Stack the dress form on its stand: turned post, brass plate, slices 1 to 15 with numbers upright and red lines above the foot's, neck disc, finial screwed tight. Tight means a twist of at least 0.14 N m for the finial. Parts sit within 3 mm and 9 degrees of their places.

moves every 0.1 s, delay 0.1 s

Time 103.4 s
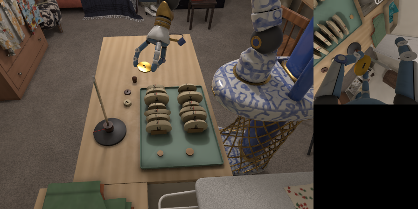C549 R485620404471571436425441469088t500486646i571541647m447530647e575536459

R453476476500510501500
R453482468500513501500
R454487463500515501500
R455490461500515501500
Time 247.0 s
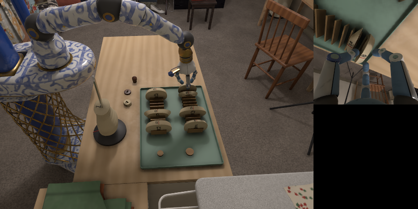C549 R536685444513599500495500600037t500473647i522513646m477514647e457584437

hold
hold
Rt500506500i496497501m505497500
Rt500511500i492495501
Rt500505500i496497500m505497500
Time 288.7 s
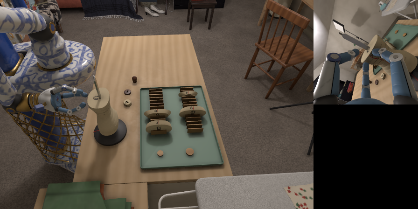C549 R424642381600497510503600499037t500473647i523513647m477514646e372563380

R487497483487489501500
R496496477481484501500
R504496472477480502500
R508495471475478501500
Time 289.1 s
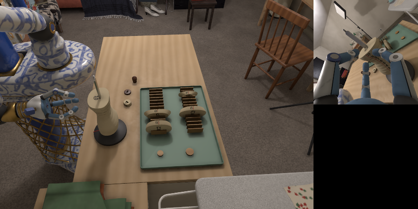C549 R422641373595505531504597475037t500473647i523513647m477514646e374562381

R509495472474478499500
R510496474474478498500
R511496477475478497500
R512497479476478496500
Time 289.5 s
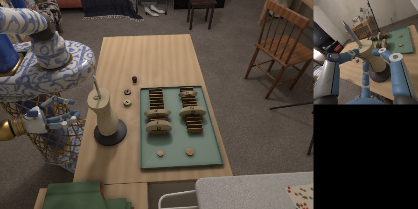C549 R426640361577522560524577441037t500473647i523513647m477514646e381565379

R513498481477477495500
R514499483477476493500
R516499486477476492500
R517500489478476492500
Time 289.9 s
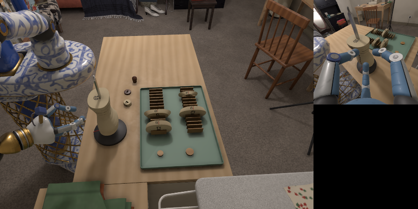C549 R432640354555539574554551433037t500473647i523513647m477514646e388571376

R518501491479476492500
R520502493480475491500
R521503497481474490500
R522504500481474490500
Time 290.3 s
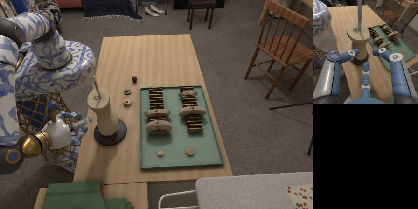C549 R440642352532555577583523450037t500473647i523513647m477514646e397576376

R523505502482474490500
R525505504483473490500
R525506506483473490500
R526507508484472489500
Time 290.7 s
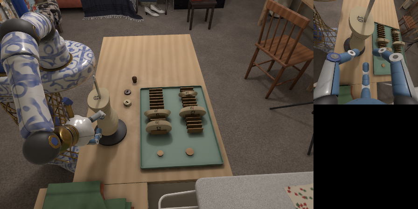C549 R448644353513569571598502480037t500473647i523513647m477514646e407576379

R527508510484472489500
R529509512485472489500
R529509515485471489500
R530510517486471490500
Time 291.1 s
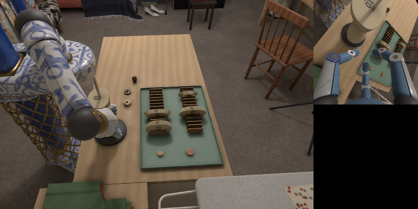C549 R462649359496584554594484531037t500473647i523513647m477514646e416572386

R531511518486471490500
R531511519487471490500
R531511520487470490500
R532512522487470490500
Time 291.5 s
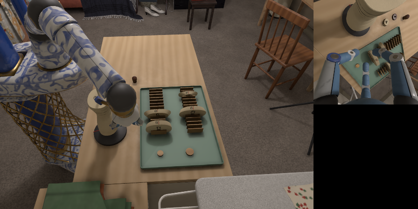C549 R473654365490593536571481567037t500473647i523513647m477514646e424567394

R533512523488470490500
R533513523488470491500
R534513524487469491500
R532514524488471491500
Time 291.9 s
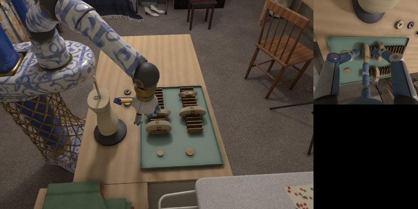C549 R490661376492599512524490596037t500473647i523513647m477514646e430564403

R529516522489473491500
R523519517492479493500
R515521511495487496500
R507519506497494498500
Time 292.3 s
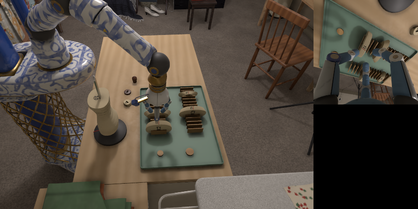C549 R498669382498600501497499600037t500473647i523513647m477514646e435564408

R502513502498498498500
R500507500
R499503499500500500500
hold
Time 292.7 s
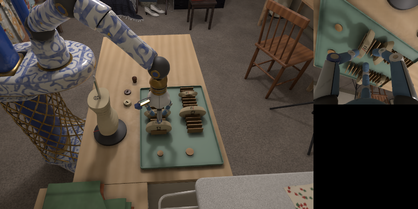C549 R499673382499600500495500600037t500473647i523513647m477514646e436566408

hold
hold
R500504500
R500508500
R500513500501500500500
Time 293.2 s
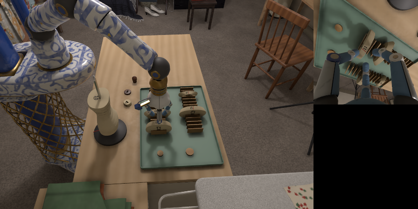C549 R499674382499600500495500600037t500473647i523513647m477514646e436567407

R500517500
R500518500
R500515501
R500510500500500499500
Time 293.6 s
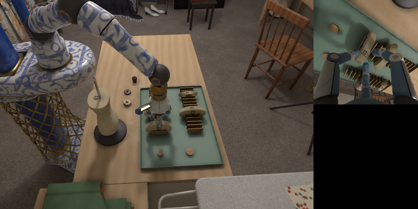C549 R499682383499600501495499600037t500473647i523513647m477514646e438571406

R500506500
R500503500
hold
hold
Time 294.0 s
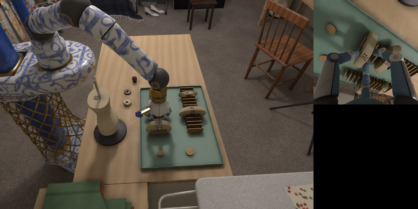C549 R499683383500600501495499600037t500473647i523513647m477514646e438572406

hold
Rt500505500i495497500m504497500
Rt500510500i491495500m509495500
Rt500507497i490494496m509495496
Rt500501500i498499500m501500500
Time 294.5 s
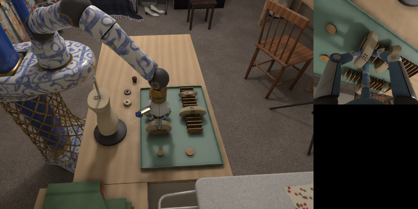C549 R499683383500600501495499600024t500480647i517510647m483510646e438572406

Rm503498500
Rt500510497i490494496m509494497
Rt500522489i474485483m525485484
Rt500531481i464479470m534480471
